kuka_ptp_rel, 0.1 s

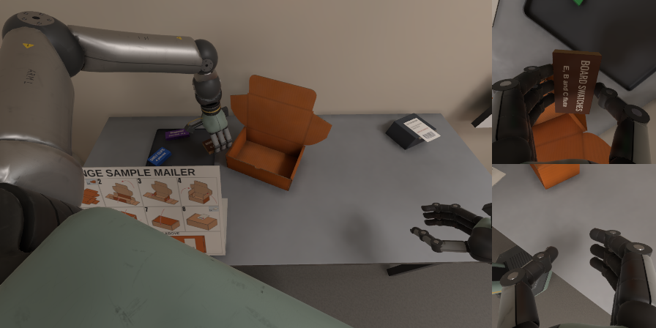R joints 69 91 -88 118 -33 20 148, 469 -301 179, 35 66 -67, 89 -47 0, 44, tips 0 -31 145, 23 30 147, 0 30 146, -23 30 146. L joints 99 50 -116 94 -71 4 9, 545 334 116, 1 0 -100, 56 83 0, 50, tips 0 35 145, 23 -33 146, 0 -33 147, -23 -33 147. Torso joints 755. Base. Head 24 54. Camera 121 29 691, 53 24 -81, 41 -91 0

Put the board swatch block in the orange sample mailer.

R: PTP_REL {A1 0.10, A2 0.04, A3 0.09, A4 0.01, A5 -0.14, A6 0.08, A7 0.07}
R: GRIP(44.4)
L: PTP_REL {A1 -0.92, A2 -2.83, A3 1.48, A4 -0.83, A5 -0.71, A6 -0.12, A7 5.54}
L: GRIP(35.8)
SET_torso({t1 -1.1})
